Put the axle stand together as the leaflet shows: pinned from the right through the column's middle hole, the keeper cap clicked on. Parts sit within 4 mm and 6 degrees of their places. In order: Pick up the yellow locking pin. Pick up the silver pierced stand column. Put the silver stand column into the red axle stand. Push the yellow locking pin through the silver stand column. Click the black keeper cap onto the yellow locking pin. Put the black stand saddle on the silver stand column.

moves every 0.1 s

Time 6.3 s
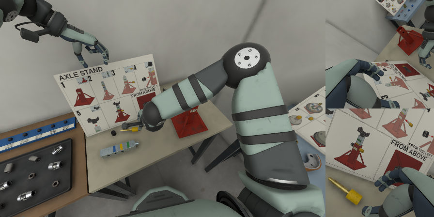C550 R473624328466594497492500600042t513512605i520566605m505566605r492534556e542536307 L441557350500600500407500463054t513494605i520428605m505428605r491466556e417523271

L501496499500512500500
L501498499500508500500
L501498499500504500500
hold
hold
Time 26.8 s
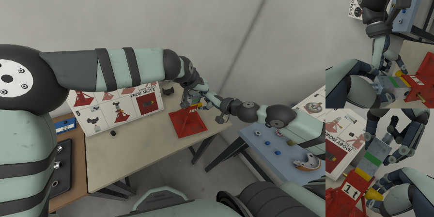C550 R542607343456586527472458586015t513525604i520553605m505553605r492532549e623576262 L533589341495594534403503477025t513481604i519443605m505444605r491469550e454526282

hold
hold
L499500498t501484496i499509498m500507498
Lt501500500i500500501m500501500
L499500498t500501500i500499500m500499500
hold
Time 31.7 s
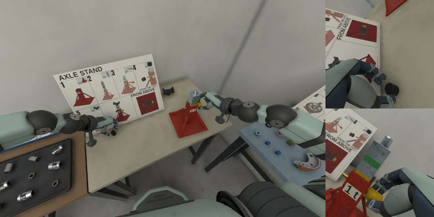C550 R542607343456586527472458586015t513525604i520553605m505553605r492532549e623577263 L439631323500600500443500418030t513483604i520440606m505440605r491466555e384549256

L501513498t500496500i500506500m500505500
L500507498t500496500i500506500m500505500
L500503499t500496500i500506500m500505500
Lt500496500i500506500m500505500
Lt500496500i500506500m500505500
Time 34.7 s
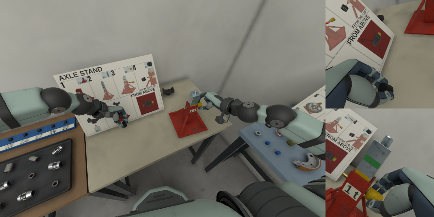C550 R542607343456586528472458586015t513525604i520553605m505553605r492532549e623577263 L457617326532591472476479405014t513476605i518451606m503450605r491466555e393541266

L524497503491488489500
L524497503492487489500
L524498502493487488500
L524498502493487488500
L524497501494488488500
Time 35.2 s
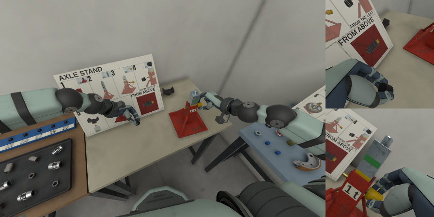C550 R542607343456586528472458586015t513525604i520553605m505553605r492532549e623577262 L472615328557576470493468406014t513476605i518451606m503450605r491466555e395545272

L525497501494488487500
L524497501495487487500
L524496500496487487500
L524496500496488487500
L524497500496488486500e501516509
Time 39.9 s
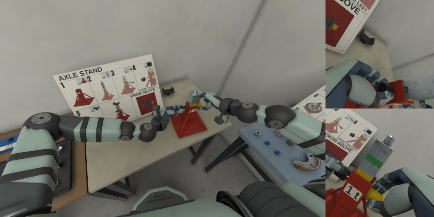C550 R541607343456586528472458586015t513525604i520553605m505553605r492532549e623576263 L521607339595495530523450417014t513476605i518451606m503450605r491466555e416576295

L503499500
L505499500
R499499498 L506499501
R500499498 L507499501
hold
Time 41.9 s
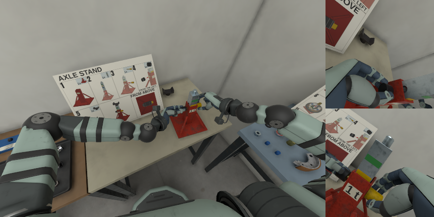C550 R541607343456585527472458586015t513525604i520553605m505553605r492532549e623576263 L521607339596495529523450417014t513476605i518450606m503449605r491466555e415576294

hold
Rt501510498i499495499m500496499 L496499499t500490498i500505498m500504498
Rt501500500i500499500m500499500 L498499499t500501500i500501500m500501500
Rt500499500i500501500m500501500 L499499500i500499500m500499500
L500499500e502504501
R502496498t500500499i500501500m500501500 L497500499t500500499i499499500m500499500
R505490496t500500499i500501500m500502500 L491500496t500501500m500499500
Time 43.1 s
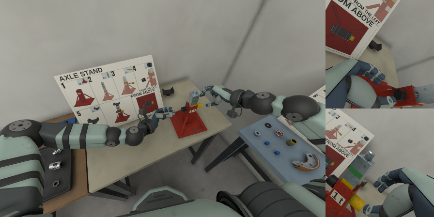C550 R547596343459588525464459584040t513513604i520565605m505566605r492533553e623576262 L507608335595495530523450417038t512486604i519436605m504436605r491466555e403577287

R497484524500486490500t500488500i500512500m500512500r500501502 L460500492m501493500
R493490529501485489500t500488500i500511500m500511500 L469499494e474502477
R490496531502485489500t500488500i500511500m500511500 L479499496
R489500531502485490500t500489499i500508500m500511500 L489500497
R487501531503485490500t500491499i500507500m500510500
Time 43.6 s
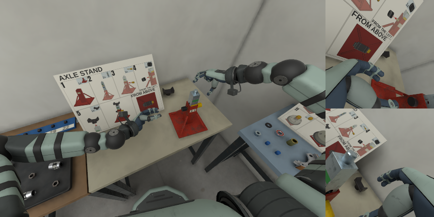C550 R544592358471594516435468569075t513495604i520583606m505583606r492534555e615556278 L493607333595495530523450417050t512492605i520430605m505429605r491466555e391576277

R486504530504485490500t500494499i500506499
R485505530505485490500 L500499499
R483506528506485490500
R482507527506485491500
R481509525507485491500
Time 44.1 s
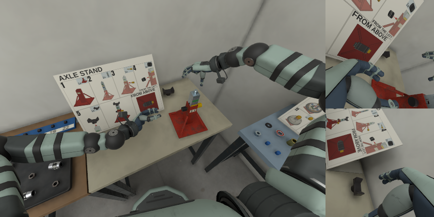C550 R536595375484597518413478544081t512489603i520589604m505589606r492534555e598546295 L493607333595495530523450417050t512492605i520430605m505429605r491466555e391576276

R479510523507485491500
R477511521508485492500
R476512518508485493500
R474513514509485493500
R472514510509485493500
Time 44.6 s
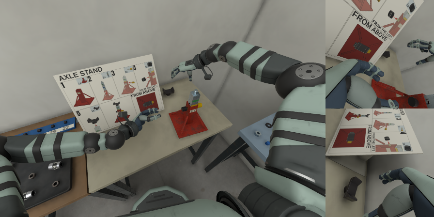C550 R524602386492596528402488514081t512489603i520589604m505589606r492534555e580546307 L493607332595495530523450417050t512492605i520430605m505429605r491466555e391576276

R472516506510485494500
R473518503510485495500
R478520502509486496500
R483520503509487496500
R490517503507490497500
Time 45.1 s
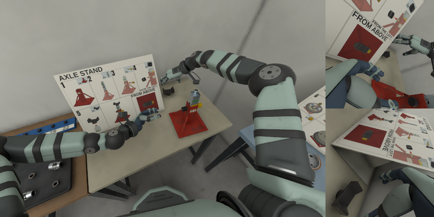C550 R511612390492590542401498486081t512489603i520589604m505589606r492534555e568550313 L493607332595495530523450417050t512492605i520430605m505429605r491466555e392576276

R495512502505494499500
R498505501503497500500
hold
hold
hold
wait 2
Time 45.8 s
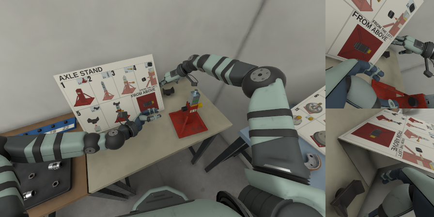C550 R510616391490588546402500479081t512489603i520589604m505589606r492534555e567553314 L493607332595495530523450417050t512492605i520430605m505429605r491466555e392576276

R502500499 L501500499
hold
hold
hold
R500505498
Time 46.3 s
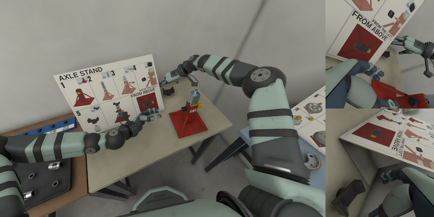C550 R510616391490588546402500480081t512489603i520589604m505589606r492534555e567553314 L494608332595495530523450417050t512492605i520430605m505429605r491466555e392576276

R501512499
R501521500
R501527501
R500525503
R500520504
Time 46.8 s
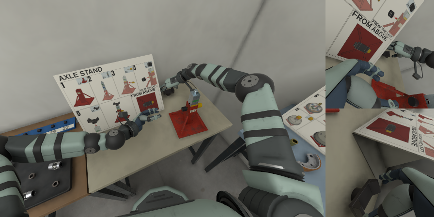C550 R510628392490588546402500479081t512489603i520589604m505589606r492534555e566559316 L493608332595495530523450417050t512492605i520430605m505429605r491466555e392576276

R500514503 L500499499
R500508502
R499503500
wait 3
Rt500503501i500494501m500497500
Rt500505501i500493501m500495500
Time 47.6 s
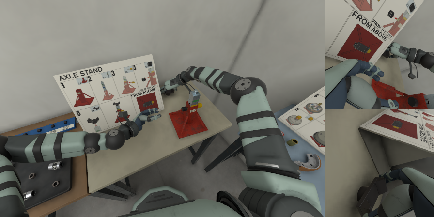C550 R510632394490588546402500480081t513490603i520588605m505589606r492534555e564563317 L494608333595495530523450417050t512492605i520430605m505429605r491466555e392576276

Ri500493501
Rt500504501i500499500m500496500
Rt500506500i500501500m500496500
Rm500496500
Rm500496500
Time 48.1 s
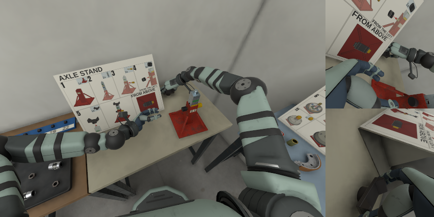C550 R510632394490588546402500480072t513499605i520584605m505582605r492534555e564563317 L494608333595495530523450417050t512492605i520430605m505429605r491466555e392576276

Rt500504500m500495500
Rt500505500m501500500
Rt500501500i500499500
Rt500512501i500493502m500494500r500500499
Rt501524499i499487502m499487499r500500498
Rt502534496i499483502m499482498
Rr500500498
Rt502534495i499486501m500483498r500500498
Rr500500498
Rr500500498
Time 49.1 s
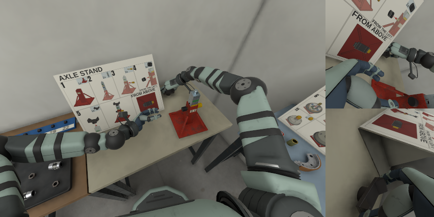C550 R510632394490588546402500480065t513502605i520580606m505579605r492534552e564563317 L494608333595495530523450417050t512492605i520430605m505429605r491466555e392576276

R500499499
R500496499r500500498
R500490499
R502478499500499500500
R505465499r500501498
R509455497
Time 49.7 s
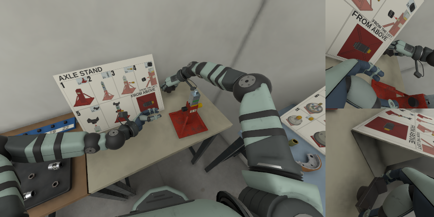C550 R511624394490588546402500479064t513503605i520580606m506579605r492534549e564558316 L494608332595495530523450417050t512492605i520430605m505429605r491466555e392576276

R515451495500499500500
R520451491e514479490
R523452485500499500500m499483498r500501499e520477486
R523455476500498500500
R521457469
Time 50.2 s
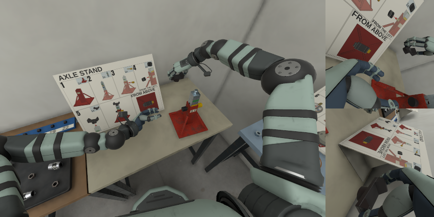C550 R521599388489588546403500476064t513503605i520580606m505579605r492535547e575543308 L493607332595495530523450417050t512492605i520430605m505429605r491466555e392576276

R517460463500499500500
R514463460499499500500
R513465458499498500500
R511466456
R510468455499499499500
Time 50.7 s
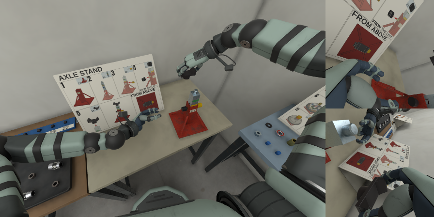C550 R529579367487588545403500474064t513503605i520580606m505579605r492536547e590531290 L493607333595495530523450417050t512492605i520430605m505429605r491466555e392576276

R509470453499499499500
R508477453e523497470
R507487455500499500500e524505475
R505496463e520510483
R503502475499499500500e514512493
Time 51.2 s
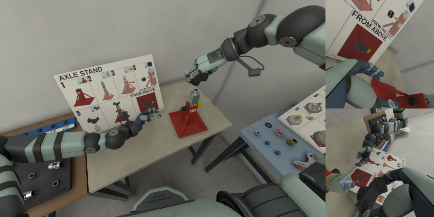C550 R533570344487588545404500472064t513503605i520580606m505579605r492536547e603530275 L493607333595495529523450417050t512492605i520430605m505429605r491466555e391576277

R501504486e508509499
R500502494t500533495i500487501r500501500e503504501
hold
hold
hold
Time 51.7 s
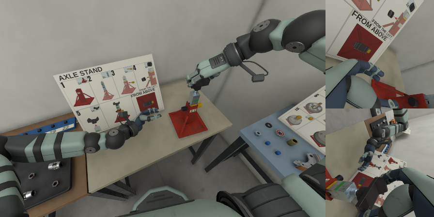C550 R534571341487589544404500472064t513503605i520580606m505579605r492537547e605533274 L493607333595495530523450417050t512492605i520430605m505429605r491466555e392576277

hold
R499498498
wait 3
R499501498
R499503498501500499500e500503504
R499505498501501498500e500504505
R499507498e501505505
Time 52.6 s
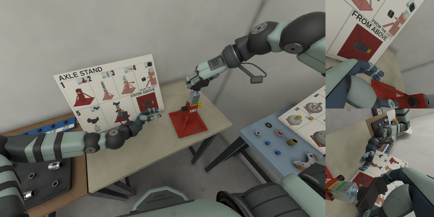C550 R533573340488589545404502472064t513503605i520580606m505579605r492537547e606534275 L493607333595495530523450417050t512492605i520430605m505429605r491466555e391576277

R499509498
R500509498
R500508498
R500506499
hold
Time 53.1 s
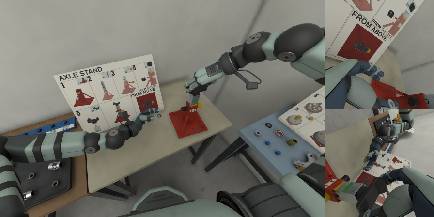C550 R533578340489589545404502473064t513503605i520580606m505579605r492537547e607537276 L493607333595495530523450417050t512492605i520430605m505429605r491466555e391576277

R499500498
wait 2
Rt501525498i500491501m500487499
R499499499t500509500i500497500m500495500
Rt500499500i500501500m500501500
R500498499
R500497499i500501500m500501500 L500499499
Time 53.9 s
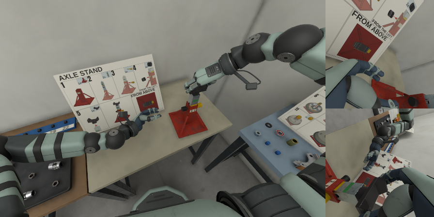C550 R533578340489589545404502472069t512500604i520581606m505581605r492537547e607537276 L493607333595495530523450417050t512492605i520430605m505429605r491466555e392576277

R500497498t500500501i500501500m500501500
R500494496t500498500i500502500m500503500
R500490494t500493499i500506499m500506500r500499502e500500500
R501484489t501489498i500506499m500508500r500498505e501502499
R503479485t501491499r500498505e503502497
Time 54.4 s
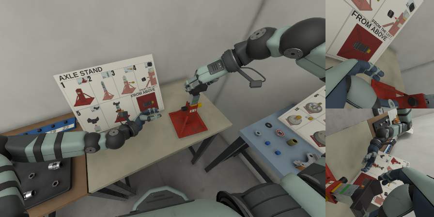C550 R533575339489589545404502472077t512496604i520586605m505585605r492536548e608537275 L494607333595495530523450417050t512492605i520430605m505429605r491466555e392576277

R504474477r500498505e504503495
R505472471r500499504e506504494
R505473466e506506495
R505475465e505506497
R504482472r500500501e503505499
